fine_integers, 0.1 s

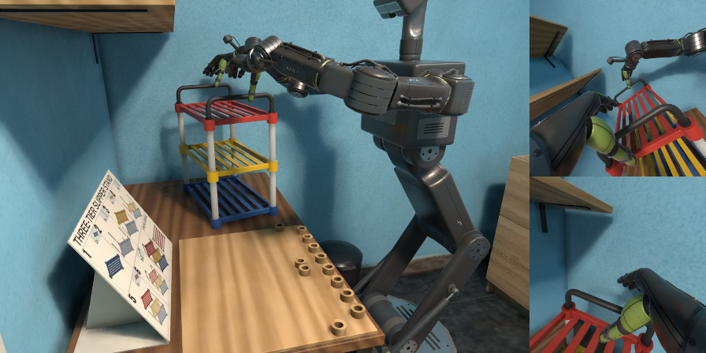R 583 -493 467, 58 -17 -79, 24 -90 37, 96, tips 15 -9 124, 21 102 125, 4 102 125, -13 102 122, -28 101 104. L 522 -104 470, 13 -55 -82, -18 80 -57, 96, tips 15 9 124, 21 -102 125, 4 -102 125, -12 -103 122, -28 -101 104. Base. Camera 740 1047 591, -22 -92 -34, -97 24 -2
58292,-49254,46668,26804,5046,8233,9600,1465,-869,12390,2101,10233,12537,374,10236,12483,-1259,10244,12166,-2774,10103,10411,52212,-10352,46965,-3220,29123,-9076,9600,1486,882,12406,2118,-10249,12531,374,-10194,12506,-1237,-10276,12155,-2772,-10070,10428,0,0,0

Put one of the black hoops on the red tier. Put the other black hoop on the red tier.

54489,-47632,49135,26819,5048,8211,9597,1471,-862,12393,2094,10231,12550,378,10254,12481,-1282,10229,12182,-2797,10191,10364,49579,-7568,49569,-3214,29133,-9082,9597,1492,823,12416,2135,-10259,12493,371,-10146,12587,-1243,-10292,12152,-2796,-10210,10350,-3,1,-1
